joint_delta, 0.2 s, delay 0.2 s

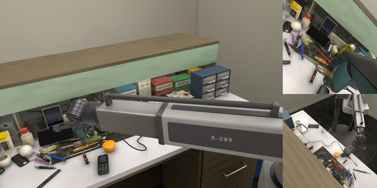R joints 3 87 176 -30 -64 56, 784 -110 119, -1 0 -100, 63 -78 -1, 16, tips 15 31 122, 23 61 123, 7 62 123, -8 28 65, -17 31 57. Torso joints 615. Camera 278 444 653, 34 -84 -43, -94 -34 -8

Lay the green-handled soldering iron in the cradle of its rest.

R585538470574532327485t502519493i499490497m499491496r500500499l501500501
